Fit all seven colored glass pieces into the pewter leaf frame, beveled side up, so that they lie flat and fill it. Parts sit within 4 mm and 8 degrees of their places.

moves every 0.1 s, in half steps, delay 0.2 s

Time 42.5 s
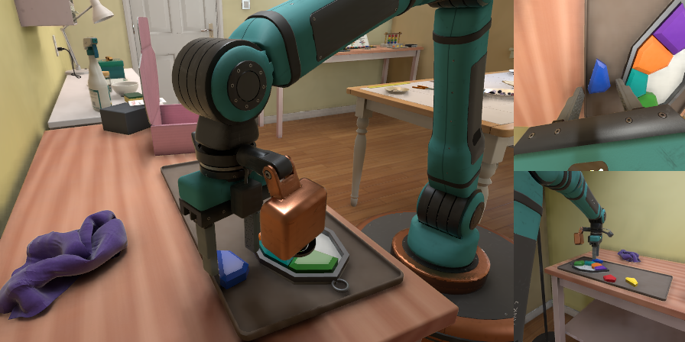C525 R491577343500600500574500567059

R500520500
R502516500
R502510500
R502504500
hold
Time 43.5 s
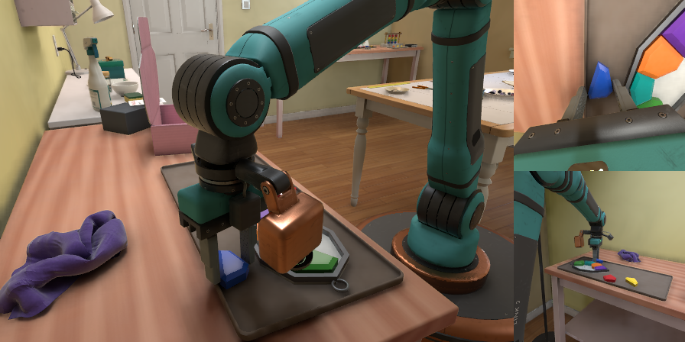C525 R491581343500600500574500567044

hold
R500490500
R502480500500502500500
R504464503500508500500
R509452508500522500504
R517450517500546500500
R528456525500572500500
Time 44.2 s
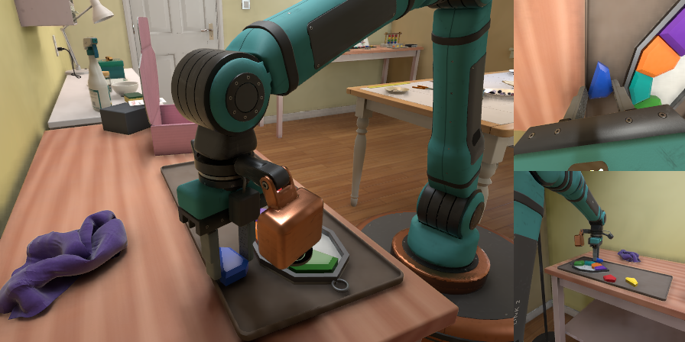C525 R490579343500600500575500566044

R536468535500596500500
R542480540500612502500
R545490543500620502500
R547494543500624502500
R547496543500626500500
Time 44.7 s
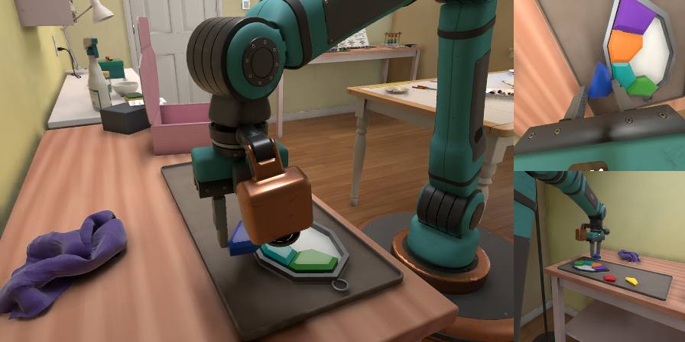C525 R495571348500600500597500524044

R547496545500628500500
R545498545500628500500
R547498545500628500500
R547498545500628500500
R547496543500628500500
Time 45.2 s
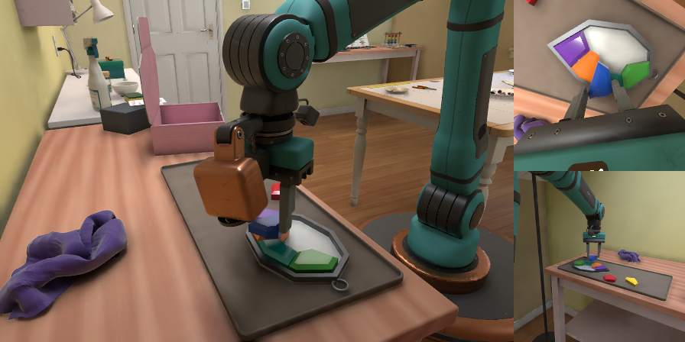C525 R504571356500600500581500442044

R545500543500624500500
R544502540500618500500
R536510535500602500500
R531514530502582500500
R521516520502556500500
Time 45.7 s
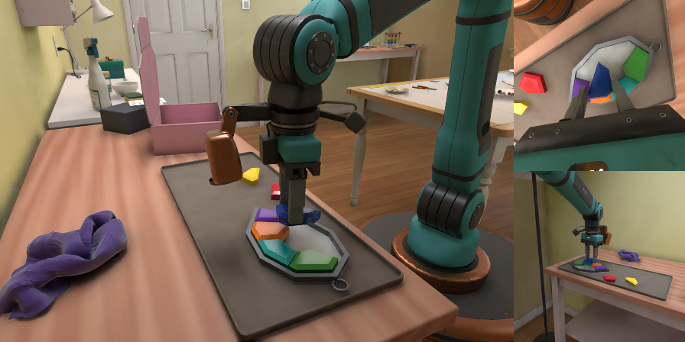C525 R513571365500600500509500400044

R514514513500534500500
R507506505500518500500
hold
hold
hold
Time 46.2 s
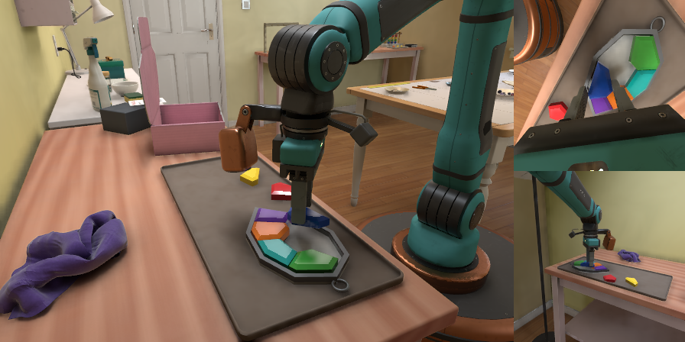C525 R517574368500600500470500405044

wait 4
R502504502
R502510502
R502516500
R502520500
R502518502
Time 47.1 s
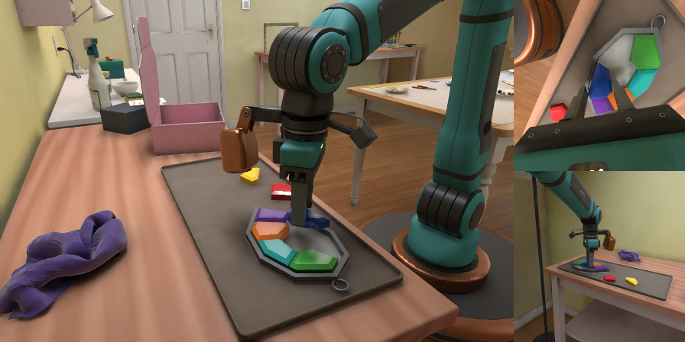C525 R517575369500600500469500405044

R499516504
R497510506
R497504508
hold
hold
